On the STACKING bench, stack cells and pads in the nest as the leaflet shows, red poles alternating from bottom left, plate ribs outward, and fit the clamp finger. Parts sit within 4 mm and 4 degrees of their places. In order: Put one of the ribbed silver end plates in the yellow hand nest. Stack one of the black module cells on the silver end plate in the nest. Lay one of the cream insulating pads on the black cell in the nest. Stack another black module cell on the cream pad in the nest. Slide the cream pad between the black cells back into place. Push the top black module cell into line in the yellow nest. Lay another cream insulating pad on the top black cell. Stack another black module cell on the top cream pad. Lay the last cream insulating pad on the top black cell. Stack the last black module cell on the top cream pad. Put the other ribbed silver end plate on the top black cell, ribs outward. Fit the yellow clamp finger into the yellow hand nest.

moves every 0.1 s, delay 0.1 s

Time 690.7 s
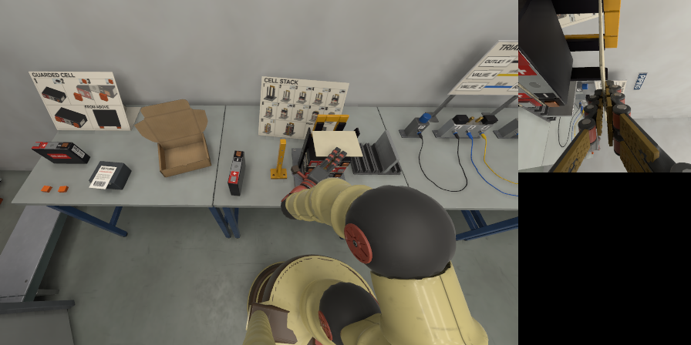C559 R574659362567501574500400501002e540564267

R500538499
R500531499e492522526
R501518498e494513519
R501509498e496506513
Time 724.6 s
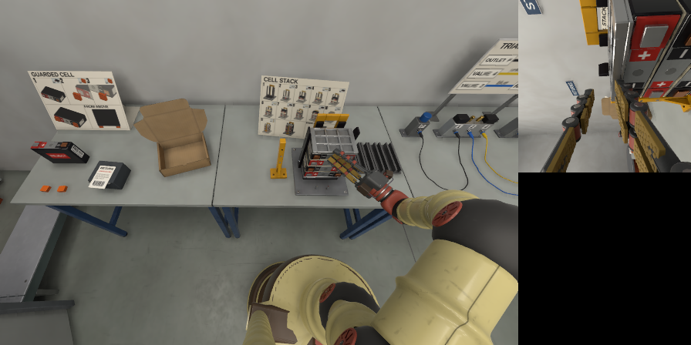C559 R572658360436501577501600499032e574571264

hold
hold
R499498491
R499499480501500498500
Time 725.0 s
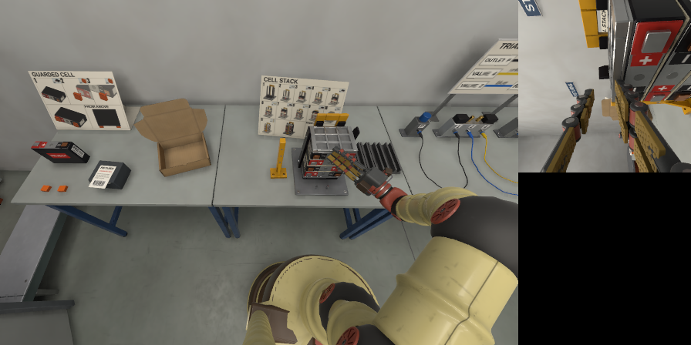C559 R572658362436502577501600499032e574571266

R494502474501501493500
R489504477501502487523
R481505485500502483500
R474504494500502481500
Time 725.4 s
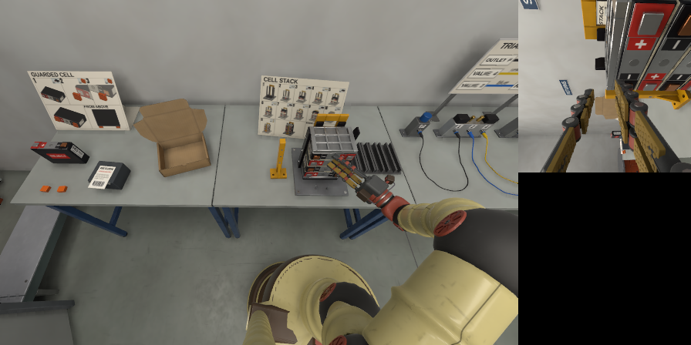C559 R570659353438507578511599500032e569568258

R469504500499502481500
R467504503498502481500
R468503504497501481500
R469502504496500481500
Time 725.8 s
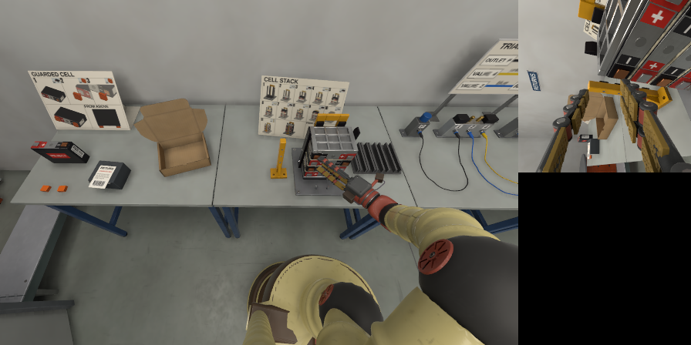C559 R558661353445524580538593498052e556562248

R470502505496500481500
R471502507496500481500
R472502507496499481500
R474502507496498481500
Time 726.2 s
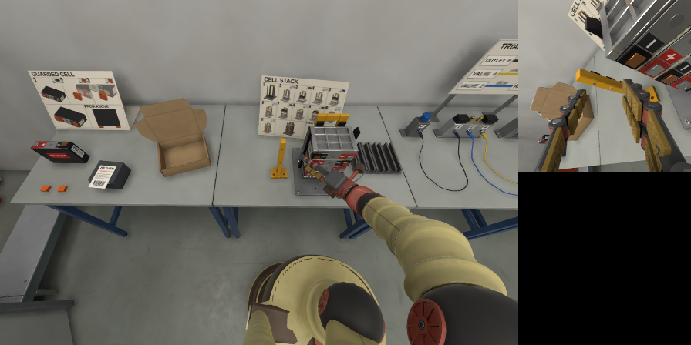C559 R545663356455542579562578493055e548558236

R476502507496498482500
R478502508495498482500
R480502507495497482500
R482502507495497482500
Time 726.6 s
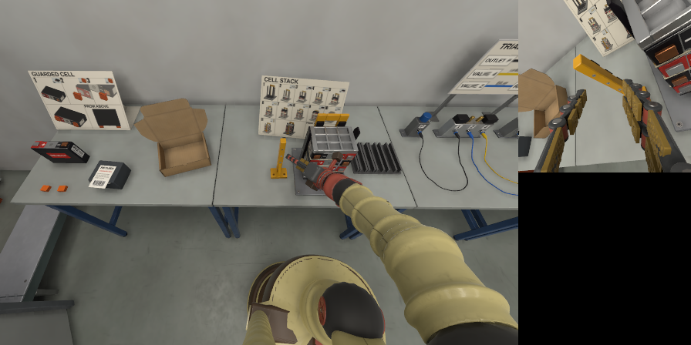C559 R534665360467558575581558490055e548556231

R485503506495496482500
R487503505496495482500
R490504505496494483500
R492504505495494483500
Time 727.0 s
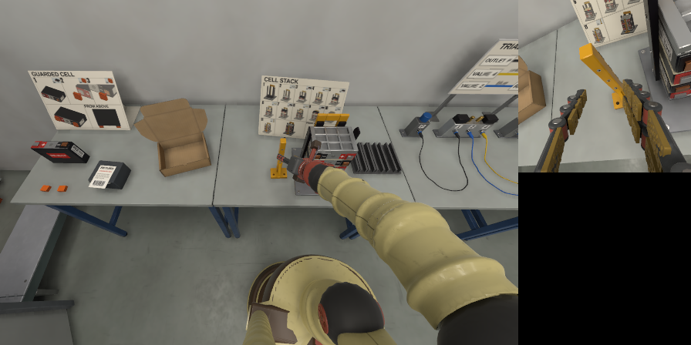C559 R527667363481570569594534492055e549550236

R495504504495494484500
R497505503496494486500e492486528
R500504502496494487500
R501502500497495489500
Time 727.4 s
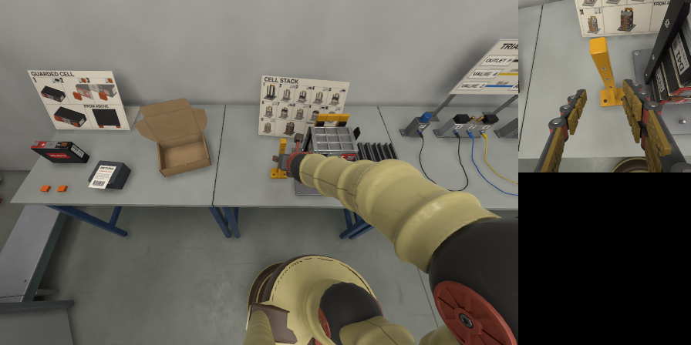C560 R524670365493578562599510499055e547542249

R501501500498497494500
R501499499
hold
hold
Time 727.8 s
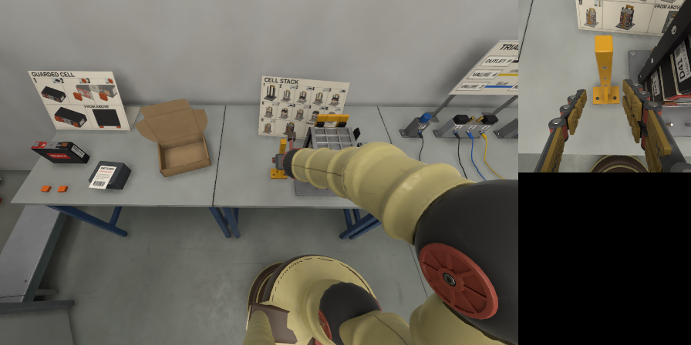C560 R524671365498581559600500503055e545540254

hold
hold
R500507506501501500500
R500516513
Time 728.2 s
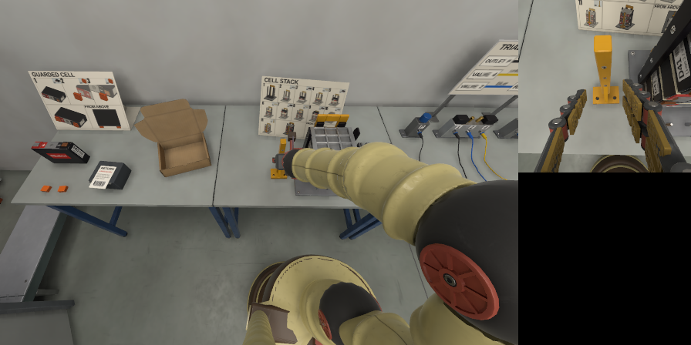C559 R524671365498580559600500503055e545540254

R501525518
R501528521
R501529521
R500525518501500500460
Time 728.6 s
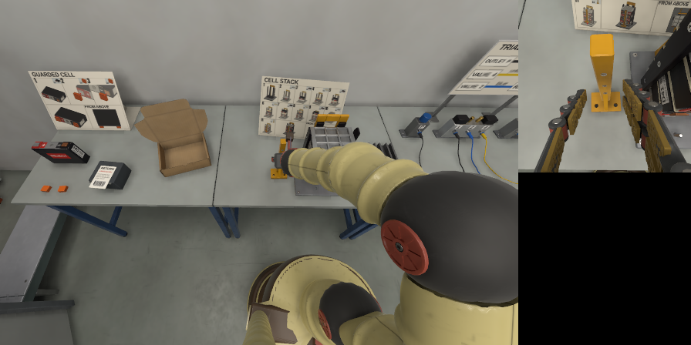C559 R524681373499580560600500502055e543549262

R501516511501500500460
R501507505501500500460
R501501501
R501499499500500500460
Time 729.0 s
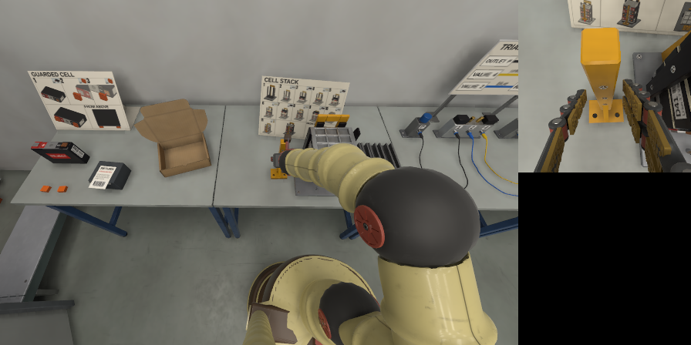C560 R524689379499580560600500502053e542557267

R501499499500500500460
R501499499500500500461
hold
hold
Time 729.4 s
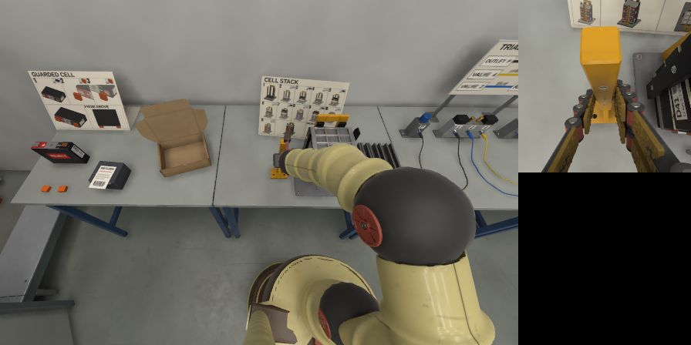C560 R524689379499580560600499502023e542557268

hold
hold
hold
R501497499
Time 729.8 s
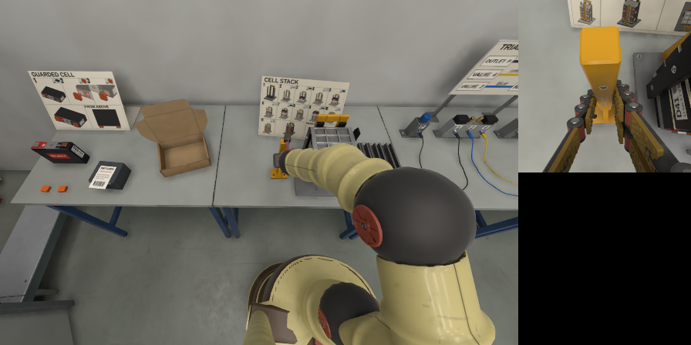C560 R524689379499580560600499502023e542557268

hold
hold
R501487498
R502476496
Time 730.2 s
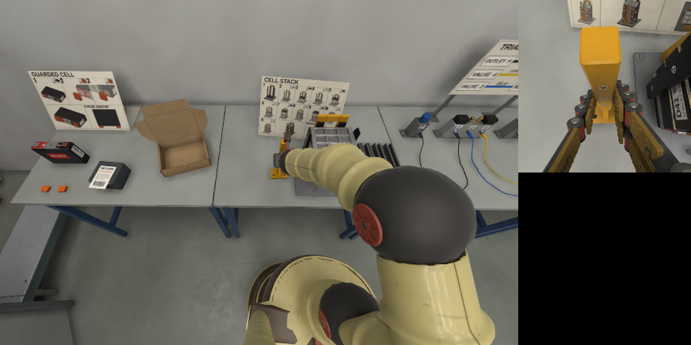C560 R524689379499580560600500502023e542557268

R505467489501500502500
R511466478500500504500
R521470469501500505500
R529476465
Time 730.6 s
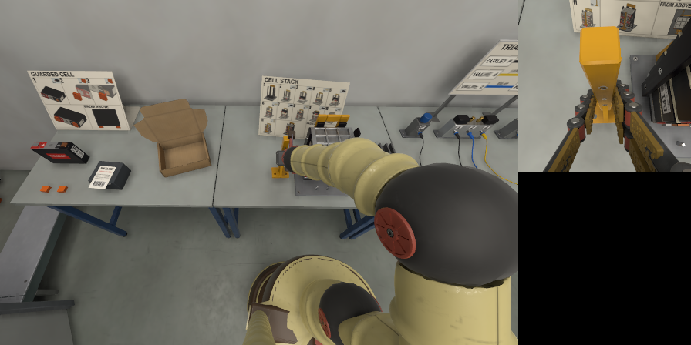C560 R526679374497580560600502503023e544547262

R534485464500500501500
R537490467
R540495470500501500500
R542497473500502499500
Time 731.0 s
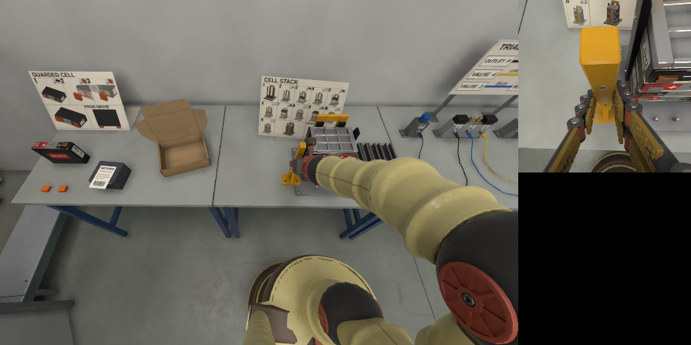C559 R539673360494580560600505503023e548541248

R545498475500502498500
R547500480500502497500
R547503489500502497500
R544504500500502497500
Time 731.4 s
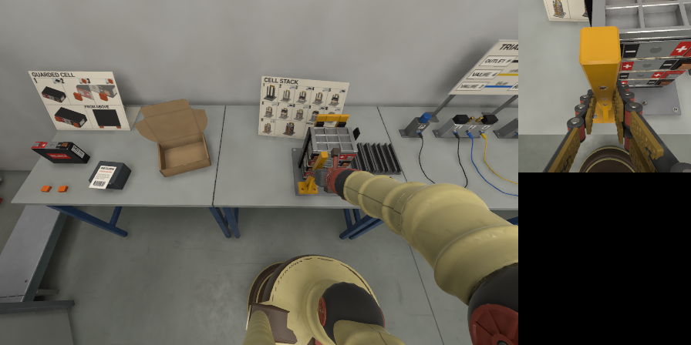C559 R558673350496580560600504501023e549540240

R536502511500502497500
R526502516
R514500511500501498500
hold
